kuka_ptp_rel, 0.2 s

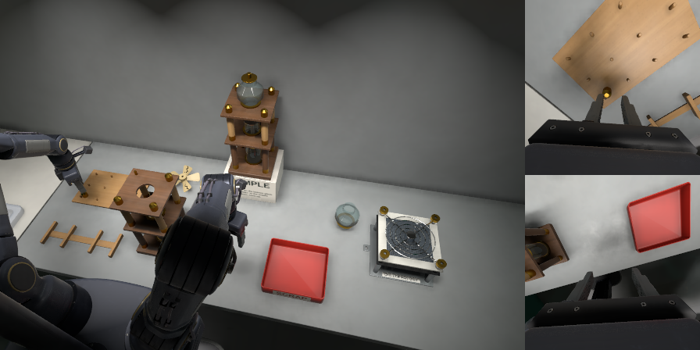R joints 15 3 14 124 -26 55 26, 328 -259 1051, 0 0 -100, -21 -98 0, 70. L joints 20 49 -5 78 -21 47 -55, 525 400 877, -1 0 -100, -71 -71 0, 32. Torso joints 586. Base. Camera -116 -468 1887, 63 15 -77, 21 -98 -2

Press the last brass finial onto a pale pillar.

L: PTP_REL {A1 1.52, A2 1.57, A3 0.29, A4 -1.91, A5 0.15, A6 0.20, A7 -1.71}
